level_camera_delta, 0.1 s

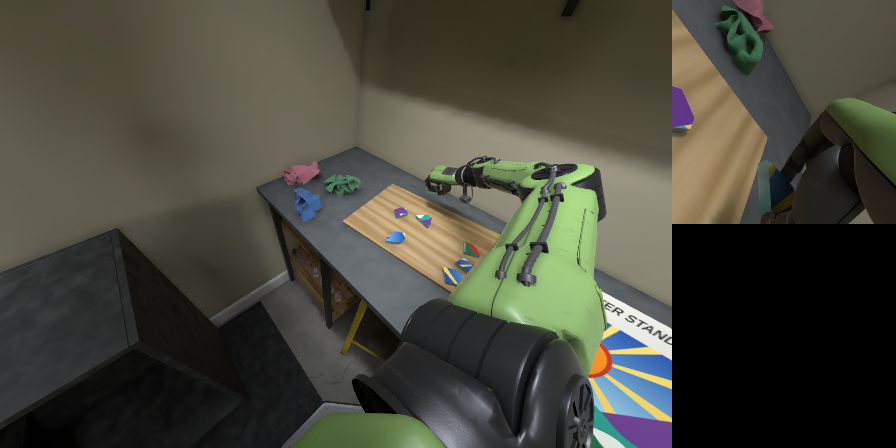R 364 501 681, 16 89 43, -72 -19 66, 17, tips 15 24 124, 15 68 125, 7 45 63, -10 43 56. Base. Head -40 45. Camera 612, 0 71 71, 100 1 0

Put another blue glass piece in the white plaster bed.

R500499500500500500485t501512497i502489498m500500500r500500500 B481500501 E501500
